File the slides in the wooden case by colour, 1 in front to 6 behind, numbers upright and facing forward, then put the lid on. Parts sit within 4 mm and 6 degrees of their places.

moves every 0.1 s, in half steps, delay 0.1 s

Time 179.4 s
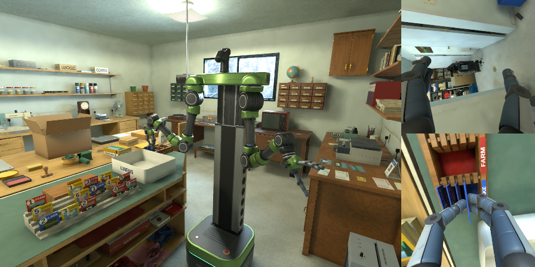C513 R399624684511599502580492440000t500491645i512506646m488507646e474616650 L623600461532531410490595529126t500575645i512426647m488426647e584617571

R498512493510500495500
R497514490515500494500
R497514490516500495500
R497514490515500494500
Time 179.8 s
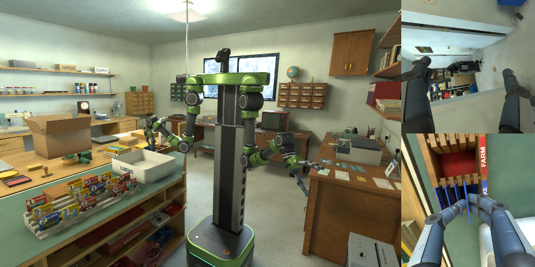C513 R399626683514599509580494440000t500491645i512506646m488507646e475616648 L623600461532531410490595529126t500575645i512426647m488426647e584617571

R497510495510500495500
R499506497t500509496i500494497m500493497
hold
R502500501
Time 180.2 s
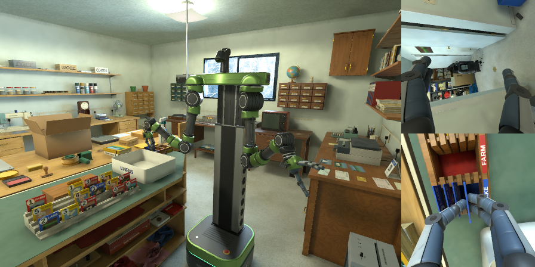C513 R398628682517597515579495439000t500491645i512506646m488507646e475616647 L623600460532531410490595529126t500575645i512426647m488426647e584617571

hold
hold
hold
Rt500507497i500495498m500495498
R502496501t500502499i500498499m500498499
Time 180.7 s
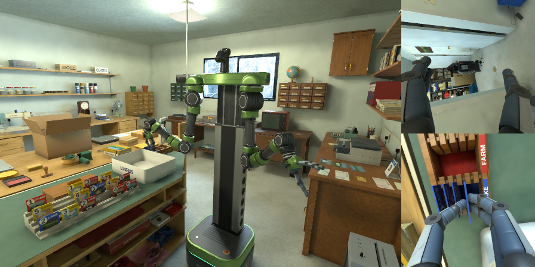C513 R398628682517597515579495439000t500491645i512506646m488507646e475616647 L623600461532531410490595529126t500575645i512426647m488426647e584617571

Rt500499500i500501500m500501500
R501492503
R501480503t500499500i500502500m500502500
R501462498t500497500i500503500m500503500
